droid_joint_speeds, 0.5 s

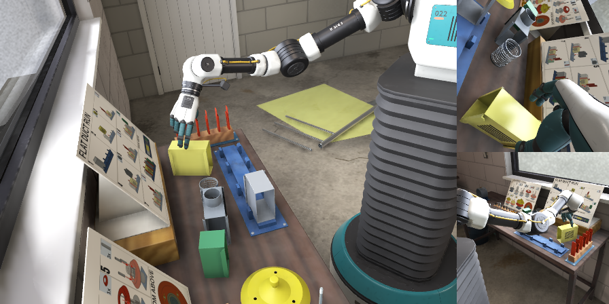R joints 45 44 53 55 -71 -63, 562 -588 917, 14 -22 -96, 86 51 0, 70, tips 15 4 125, 24 89 126, 6 89 125, -10 40 66, -22 39 60. Torso joints 353. Base. Camera 1207 197 1521, -60 -57 -56, -63 77 -10

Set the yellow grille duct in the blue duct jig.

[0.01, -0.04, -0.13, 0.01, 0.06, -0.12, 0.27, 0.000, 0.000, 0.000, 0.000, 0.000, 0.000, 0.000, 0.000, 0.000, 0.000, 0.000, 0.000, 0.000, 0.000, 0.000, 0.000, 0.000, 0.000, 0.000]
